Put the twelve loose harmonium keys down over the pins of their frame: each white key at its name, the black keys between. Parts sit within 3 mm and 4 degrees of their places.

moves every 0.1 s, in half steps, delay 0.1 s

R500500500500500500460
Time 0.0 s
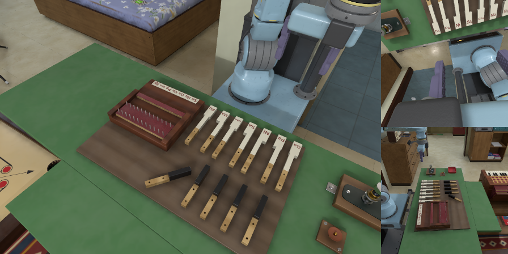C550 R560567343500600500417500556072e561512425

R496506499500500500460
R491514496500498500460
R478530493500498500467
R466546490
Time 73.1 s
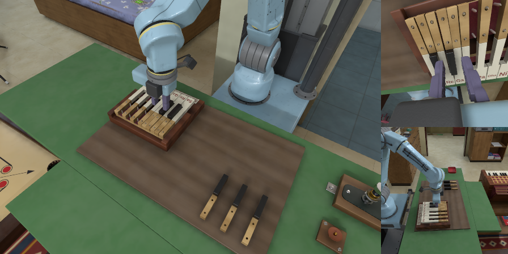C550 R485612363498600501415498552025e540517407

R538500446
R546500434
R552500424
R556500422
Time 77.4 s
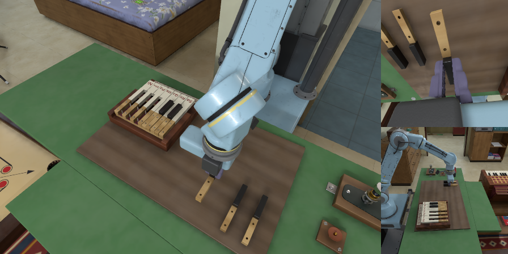C550 R514612317500600501414500552012e546526383

R445478572
R442488577
R443494575503500499500
R444498574
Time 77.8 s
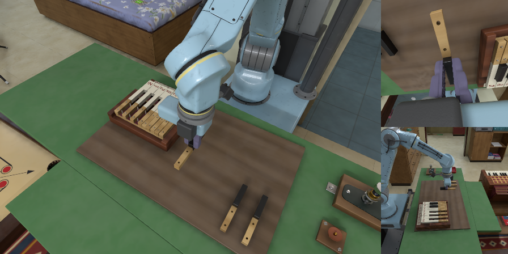C550 R502608333501600501414500552012e544521393

R443500575
R442500577
R443500575
R444504574503500499500
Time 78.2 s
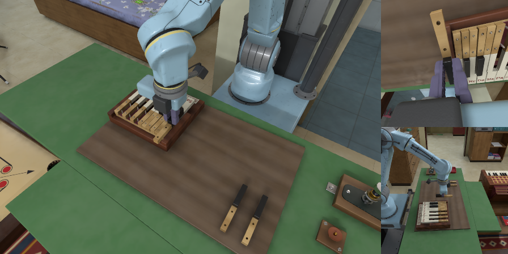C550 R490607350501600502414500551012e541519401

R447506570
R454508563
R460510553
R470510538
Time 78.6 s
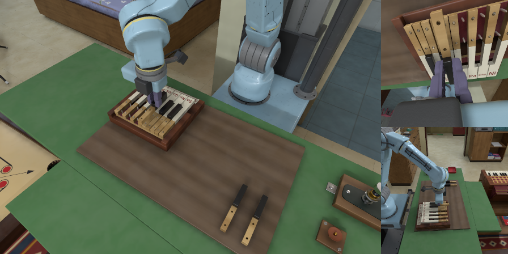C550 R479609365502600503414500551012e537518405

R480508527503502499500
R489504517
R496502507
hold
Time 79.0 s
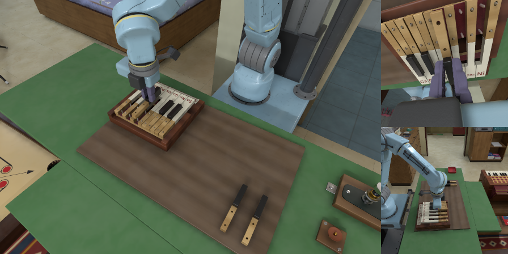C550 R475610370502600504415500552012e535519406

hold
hold
R500504500
R500510500502498501500
R500512500
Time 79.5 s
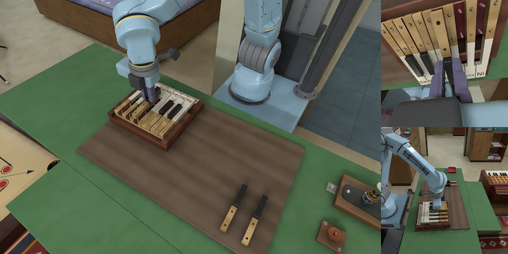C550 R475611370502600504415499552012e535519406

R500512500
R500512500
R500512500
R500512500
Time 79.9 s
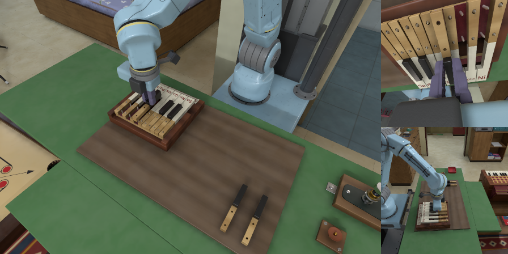C550 R475614370501600505414499551012e534519405

R500514500497502501500
R502516501493502503500
R502514501492500504500
hold
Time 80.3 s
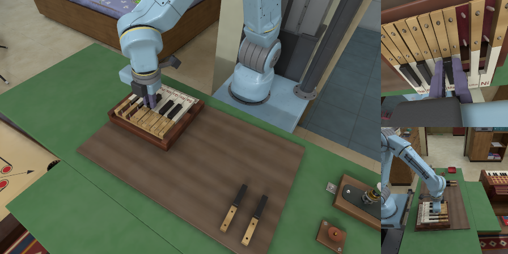C550 R475617370500600502415499552012e533520405

hold
hold
R500500500500500500510
R501500498500500500506
hold
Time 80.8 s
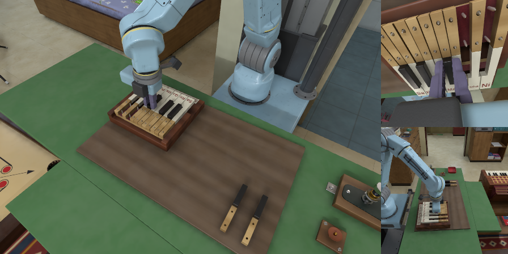C550 R475617371499600501415499552012e533519405

hold
hold
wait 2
R500480500
R501462498500500500507
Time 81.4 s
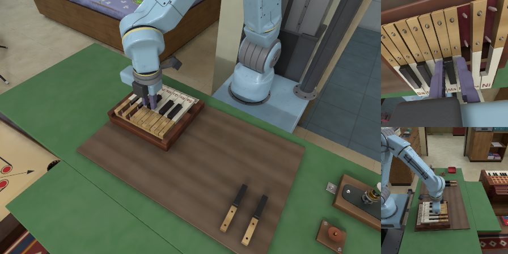C550 R476617370500600501415499552018e533519405

R510470492
R518490480
R533500462
R549500444
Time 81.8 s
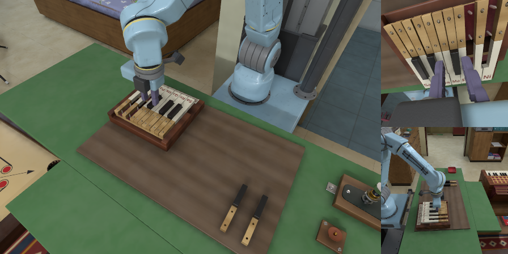C550 R478612367499600501415499552025e536518407

R563500429
R568500423
R571502418
R571502418
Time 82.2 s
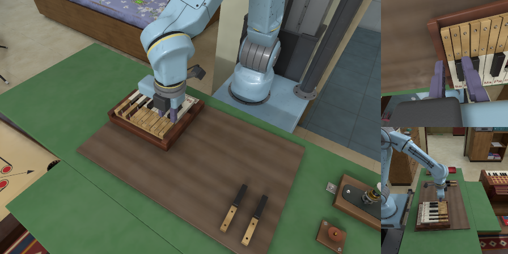C550 R492612351499600501415499552025e540518403

R573500419e524510460
R573500419
R571500418499500497500
R570502419
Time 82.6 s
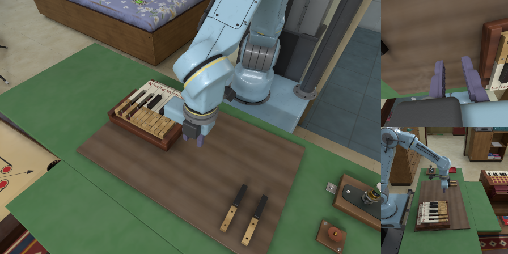C550 R508612333499600501415499552025e545520395

R570508419
R568516423
R560522431
R550524442
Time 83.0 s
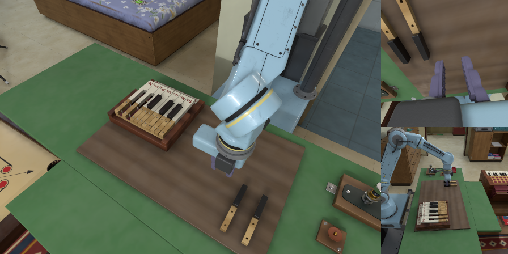C550 R523615315500600501415500552025e549525384

R538522458
R527518470
R514510483
R506504492
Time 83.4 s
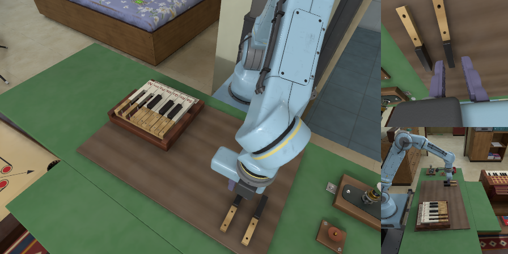C550 R530619307500600501415500552025e552530376

R501502498
hold
hold
hold
R496514495
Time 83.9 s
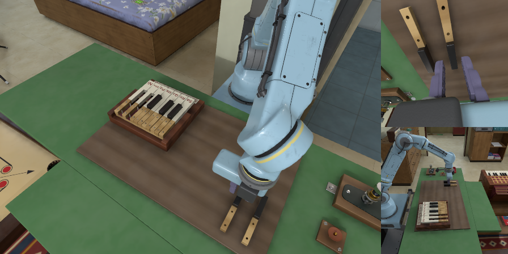C550 R531619306500600501415500552025e552530376

R493528493497498501500
R491530492
R492522497500500500500
R494516498
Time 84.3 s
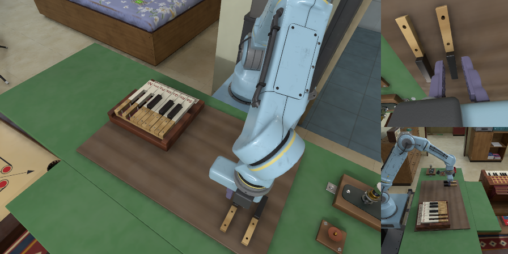C550 R529624305500600500414500551025e551532373

R497508501
hold
hold
R500500500500500500476
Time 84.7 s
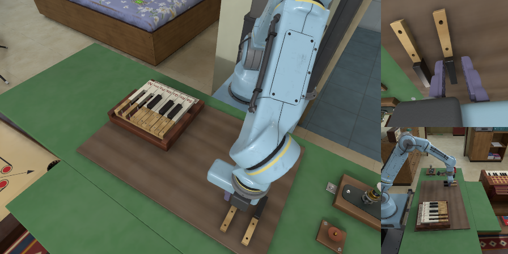C550 R529626305500600500414500551025e550533372

hold
hold
hold
hold
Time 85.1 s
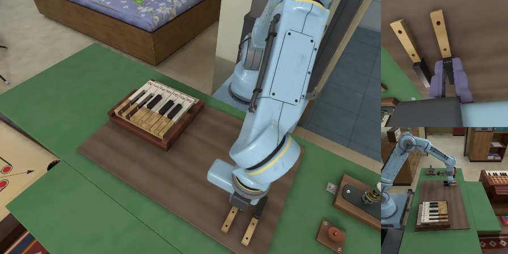C550 R529626305500600500414500551012e550533372

hold
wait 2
R500480500
R499460502
R492446509
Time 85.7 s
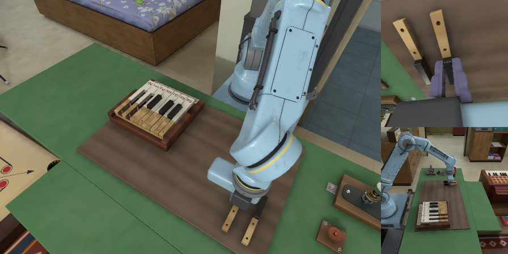C550 R529623305500600500414500552012e550532373

R483444518
R469448537
R453458553501500498500
R442468567
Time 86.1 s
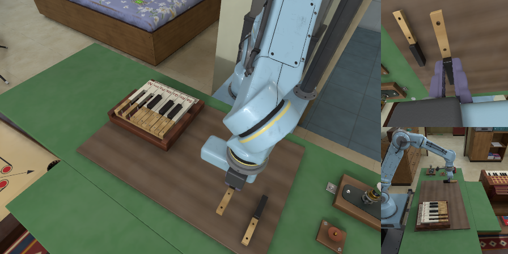C550 R524612311500600500414500552012e550527380

R435478572503500499500
R432486577
R432494577
R434498579
